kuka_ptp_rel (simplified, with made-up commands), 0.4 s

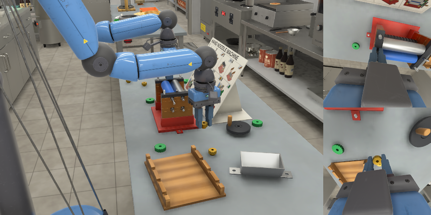R joints 7 17 74 0 -91 -96, 539 -273 87, 0 0 -100, 100 -2 0, 26. L joints -22 24 77 0 -100 8, 544 30 156, 0 -1 -100, -23 -97 1, 6. Torso joints 831. Base. Camera 64 -1124 600, 32 85 -42, 93 -37 -4

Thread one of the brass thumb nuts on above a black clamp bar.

R: GRIP(0.2)
L: PTP_REL {A1 0.05, A2 0.00, A3 -0.01, A4 -0.06, A5 -0.10, A6 -0.08}
L: GRIP(22.3)
